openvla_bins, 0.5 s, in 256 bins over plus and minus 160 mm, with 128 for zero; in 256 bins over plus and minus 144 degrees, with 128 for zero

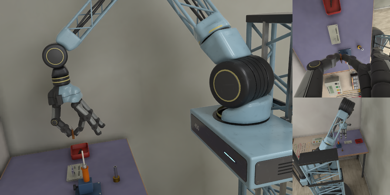R -268 120 1021, 14 95 29, 99 -13 -4, 2, tips 0 -15 175, 30 102 174, 0 11 177, -30 97 175. Camera 591, -7 -96 -29

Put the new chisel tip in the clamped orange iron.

160 134 69 128 125 127 0 128 129 127 128 128 128 128 128 128 128 126 129
